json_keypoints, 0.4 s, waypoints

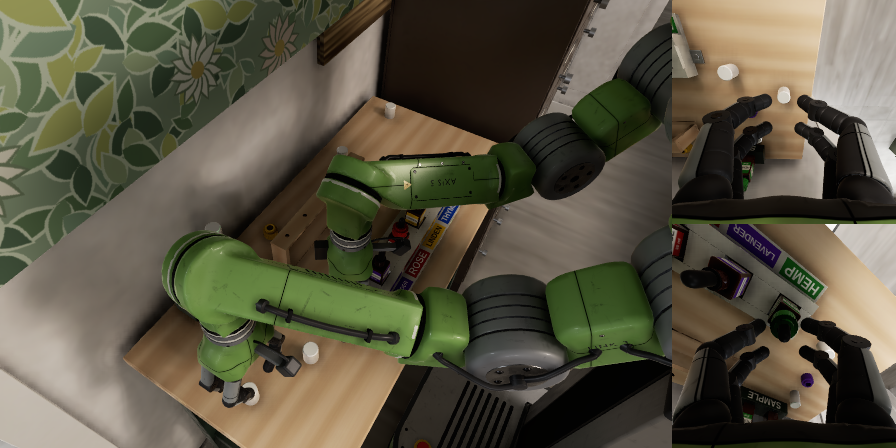R 393 160 89, -1 0 -100, -59 81 0, 38, tips 19 -28 147, 18 27 147, -18 26 146, -18 -27 147. L 427 374 139, 0 0 -100, -1 100 0, 28, tips 18 22 147, 18 -22 147, -18 -22 147, -18 22 147. Base. Camera 208 511 763, 32 -53 -78, -84 -54 2
{"right": {"points": [394.0, 160.2, 209.1, 410.1, 136.2, 89.0, 376.0, 183.4, 89.1], "thumb": [18.6, -27.5, 146.8], "index": [18.4, 26.7, 146.8], "middle": [-18.4, 26.3, 146.5], "ring": [-18.4, -26.5, 146.7]}, "left": {"points": [426.5, 373.9, 259.1, 426.3, 397.4, 139.0, 426.9, 349.8, 139.1], "thumb": [18.4, 22.0, 146.7], "index": [18.4, -21.6, 146.8], "middle": [-18.4, -21.9, 146.7], "ring": [-18.4, 21.5, 146.8]}, "base": [0.0, 0.0, 0.000]}

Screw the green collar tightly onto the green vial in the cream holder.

{"right": {"points": [377.7, 166.5, 209.1, 406.3, 166.7, 88.9, 347.9, 165.9, 89.2], "thumb": [18.6, -27.7, 146.8], "index": [18.4, 26.9, 146.7], "middle": [-18.4, 25.9, 145.8], "ring": [-18.4, -26.5, 146.1]}, "left": {"points": [427.1, 373.1, 259.6, 426.4, 396.3, 139.5, 427.0, 349.0, 139.7], "thumb": [18.5, 22.0, 146.7], "index": [18.4, -21.7, 146.7], "middle": [-18.4, -22.0, 146.7], "ring": [-18.4, 20.5, 146.3]}, "base": [-0.3, 0.1, 0.000]}
